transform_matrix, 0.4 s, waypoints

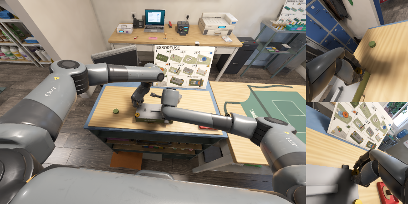R 532 -64 84, 0 0 -100, 90 -43 0, 21, tips 17 27 124, 25 65 125, 6 64 125, -14 43 56. L 525 140 83, 0 1 -100, 84 -55 0, 20, tips 17 -25 124, 25 -62 125, 6 -63 125, -14 -43 56. Base. Head 6 53. Camera 124 8 643, 60 6 -80, 10 -99 0
right matrix: 0.425 0.905 0.001 0.532 0.905 -0.425 -0.001 -0.064 -0.001 0.001 -1.000 0.084; gripper: 0.021; thumb: 0.017 0.027 0.124; index: 0.025 0.065 0.125; middle: 0.006 0.064 0.125; ring: -0.014 0.043 0.056
left matrix: 0.547 0.837 0.001 0.525 0.837 -0.547 0.006 0.140 0.006 -0.003 -1.000 0.083; gripper: 0.020; thumb: 0.017 -0.025 0.124; index: 0.025 -0.062 0.125; middle: 0.006 -0.063 0.125; ring: -0.014 -0.043 0.056
base: 0.000 0.000 0.000
head: 0.105 0.927

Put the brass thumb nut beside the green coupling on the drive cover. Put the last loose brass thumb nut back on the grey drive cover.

right matrix: -0.038 0.999 -0.002 0.530 0.999 0.038 0.006 -0.063 0.006 -0.001 -1.000 0.084; gripper: 0.034; thumb: 0.017 0.021 0.124; index: 0.026 0.071 0.125; middle: 0.006 0.074 0.125; ring: -0.014 0.041 0.062
left matrix: 0.094 0.996 0.002 0.526 0.996 -0.094 0.001 0.140 0.001 0.002 -1.000 0.084; gripper: 0.035; thumb: 0.017 -0.021 0.124; index: 0.026 -0.073 0.125; middle: 0.006 -0.071 0.125; ring: -0.014 -0.041 0.062
